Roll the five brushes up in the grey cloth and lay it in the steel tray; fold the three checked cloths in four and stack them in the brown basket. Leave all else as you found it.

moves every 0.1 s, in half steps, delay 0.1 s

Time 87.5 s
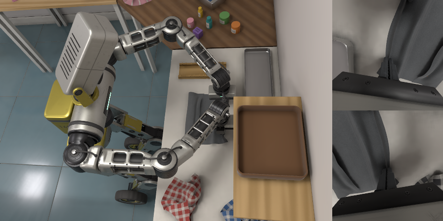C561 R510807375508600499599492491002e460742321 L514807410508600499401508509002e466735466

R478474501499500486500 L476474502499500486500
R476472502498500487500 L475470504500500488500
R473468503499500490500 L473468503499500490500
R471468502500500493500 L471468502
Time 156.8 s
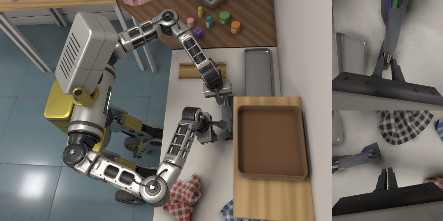C561 R504790363533594496499497400005e454736300 L515795407524597498403524504021e464732469

R540526519504510498500 L500506500500500500497
R528516512
R518510508503504499500 L500502500
R509506505
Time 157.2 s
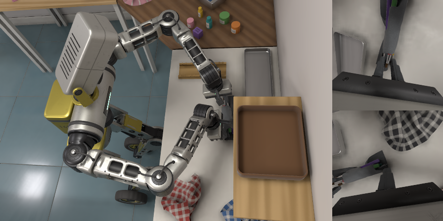C561 R513796367534594496491499400000e457739308 L515797407524597498403524504018e465732469

hold
hold
hold
L500502500
L500504500
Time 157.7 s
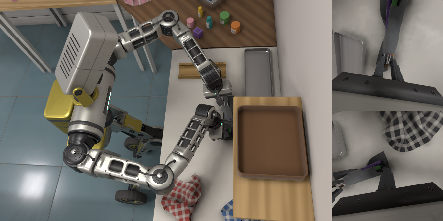C561 R514797368534594497490500400000e457740308 L515797407524597498403524504018e465732469

L500506500
L501508498
L501510498
L502510501
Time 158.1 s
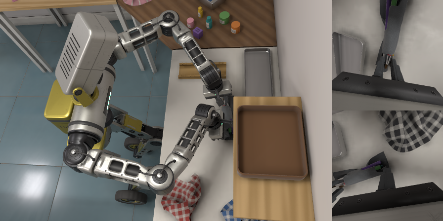C561 R514797368534594497490500400000e457740308 L515798407524597498403524504018e465733469

L502510501
L500508500
L500506500
L500504500
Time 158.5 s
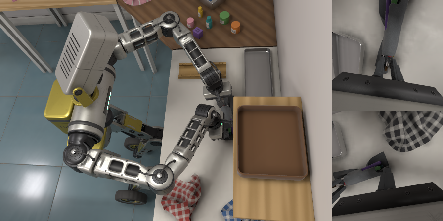C561 R514797368534594497490500400000e457740308 L515800407524597498403524504018e465734469

hold
hold
hold
L500500500500500500497
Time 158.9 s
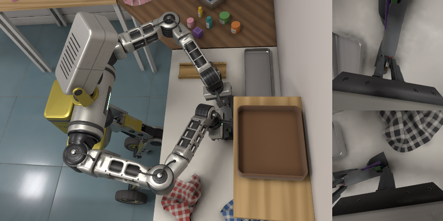C561 R514797368534594497490500400000e457740308 L515801407524597498403524504018e465734469

hold
L500500500500500500497
hold
L500500500500500500497
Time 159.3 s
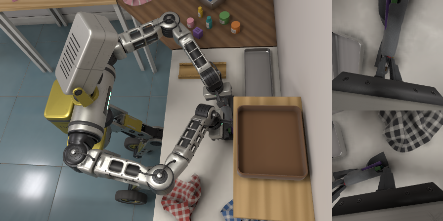C561 R514797368534594497490500400000e457740308 L515801407524597498403524504012e465734469

hold
L500500500500500500497
hold
hold
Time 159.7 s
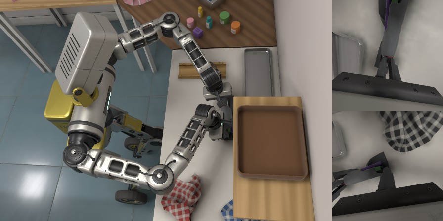C561 R514797368534594497490500400000e457740308 L515801407524597498403524504009e465734469

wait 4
R502502501
R503506499
R503508499
R500508500
R500508500
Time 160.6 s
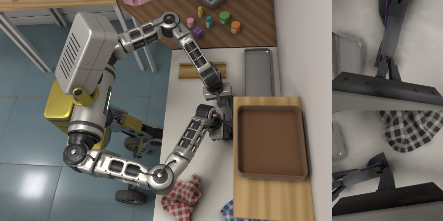C561 R515798367534594497490500400000e457741309 L515801407524597498403524504009e465734469

R502510501
R502510501e503498506
R502510501
R503508499
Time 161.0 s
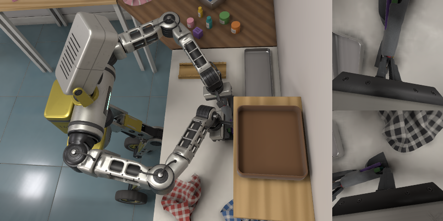C561 R515800368534594497490500400000e457741309 L515801407524597498403524504009e465734469

R501508498
R502508501
R502510501
R502510501
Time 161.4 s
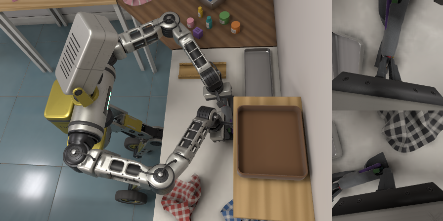C561 R516802368534594497490500400000e457742310 L515801407524597498403524504009e465734469

R500508500
R500508500
R503510499
R503510499
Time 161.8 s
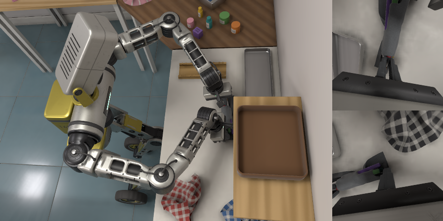C561 R516804368534594497490500400000e457743310 L515801407524597498403524504009e465734469

R502508501
R500508500
R500510500
R503510499
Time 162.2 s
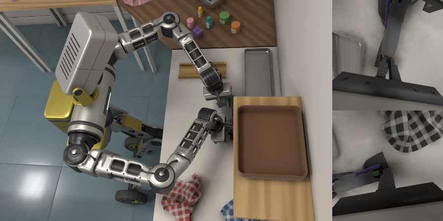C561 R516806368534594497490500400000e457744310 L515801407524597498403524504009e465734469

R503508499
R502510501
R502510501
R500500500
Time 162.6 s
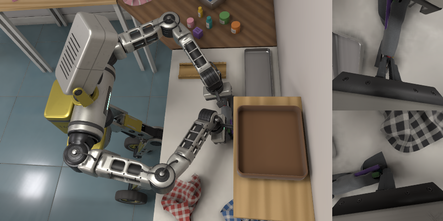C561 R516807368534594497490500400000e457745311 L515800407524597498403524504009e465734469

hold
hold
hold
hold
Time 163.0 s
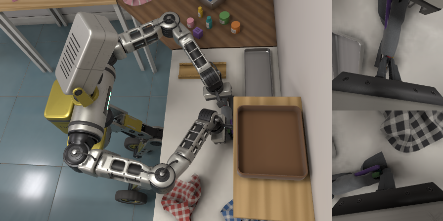C561 R516807368534594497490500400000e457745311 L515801407524597498403524504009e465734469

hold
hold
R500502500
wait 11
L501500503
L501500505
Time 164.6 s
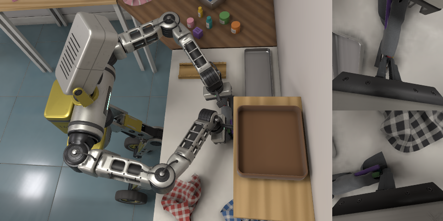C561 R516807368534594497490500400000e457745310 L515801407524597498403524504009e465734469

L499500509
L501500510
L501498510
L501498510
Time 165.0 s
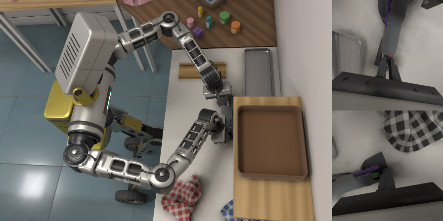C561 R516807368534594497490500400000e457745310 L515800409524597498403524504009e464734471

L501500510
L501500510
L501500510
L501500510
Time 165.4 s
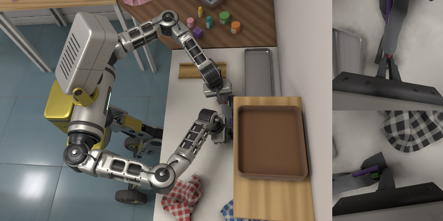C561 R516807368534594497490500400000e457745310 L515800411524597498403524504009e464734472

L499500509
L498498511
L500498512
L501500510
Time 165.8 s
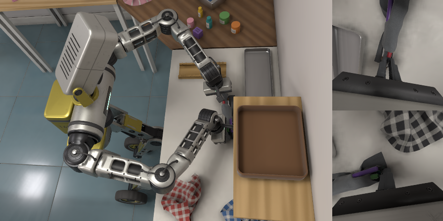C561 R516807368534594497490500400000e457745310 L515800413524597498403524504009e462734474

L501500505
L501500503
L501500503
hold
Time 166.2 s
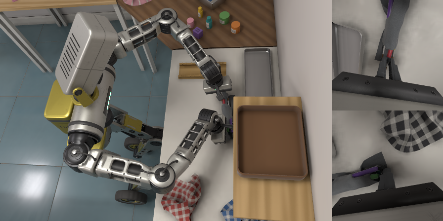C561 R516807368534594497490500400000e457745310 L515800414524597498403524504009e462734474

hold
hold
hold
L501500503
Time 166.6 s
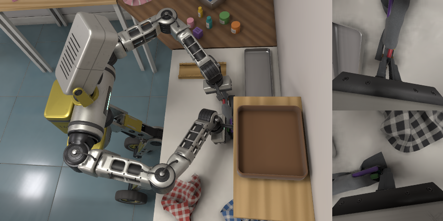C561 R516807368534594497490500400000e457745310 L515800415524597498403524504009e462734475

L501500505
L501498510
L501498514
L501498519
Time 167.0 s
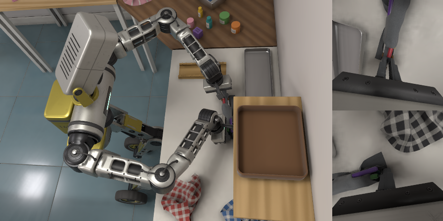C561 R516807368534594497490500400000e457745310 L515800416524597498403524504009e462734475

L501498522
L503496523
L501496522
R501502498 L501498522
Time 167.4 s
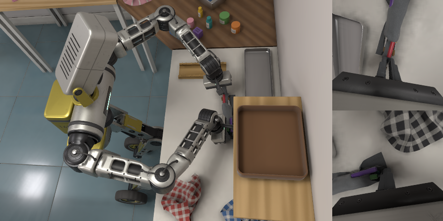C561 R516807368534594497490500400000e457745310 L516799421524597498403524504009e460734478

L500498523
L501498522
R500502500 L501498522
L503496523
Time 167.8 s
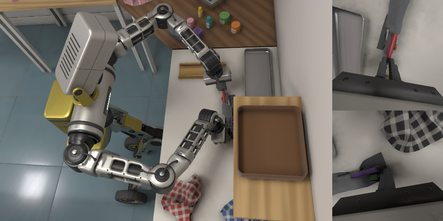C561 R516807368534594497490500400000e457745310 L516799425524597498403524504009e458734482

L503496523
L502498524
L500498523
L501498522e491492511
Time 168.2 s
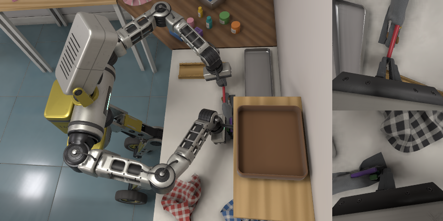C561 R516807368534594497490500400000e457745310 L516798430524597498403524504009e456734485

L501498522
L501498522
L500498523
L503496523
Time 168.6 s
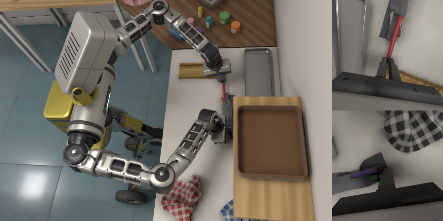C561 R516807368534594497490500400000e457745311 L516797436524597498403524504009e453733488

R501504498 L501496522
L501498522
R500502500 L501498522
L503498523
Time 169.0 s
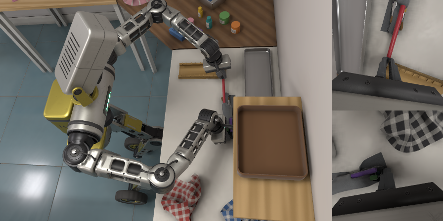C561 R516807368534594497490501400000e457745311 L517797440524597498403524504009e452733490

L503498523
L502498520
L500498516
L500500512
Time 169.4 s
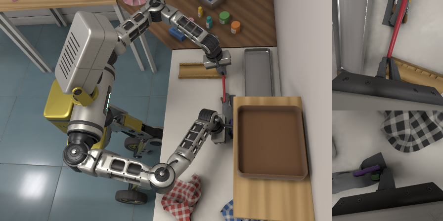C561 R516807368534594497490500400000e457745311 L517796445524597498403524504009e449733492

L500500507
hold
hold
hold
hold
